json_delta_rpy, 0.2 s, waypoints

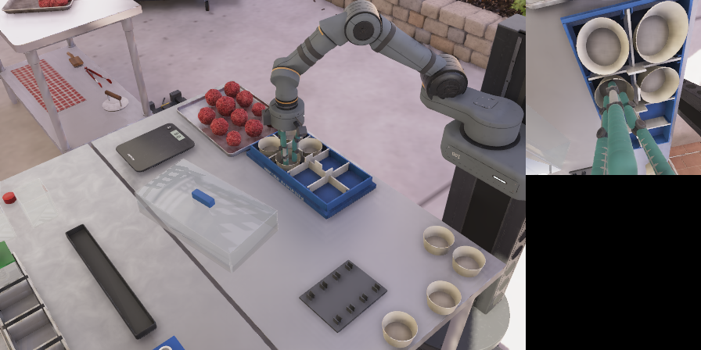R 410 -423 48, 0 0 -100, -87 -50 0, 24. Base. Camera 1218 541 1092, -44 -60 -66, -78 62 -5

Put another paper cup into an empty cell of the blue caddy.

{"arm": {"position": {"x": -0.1, "y": 0.5, "z": 4.0}}}
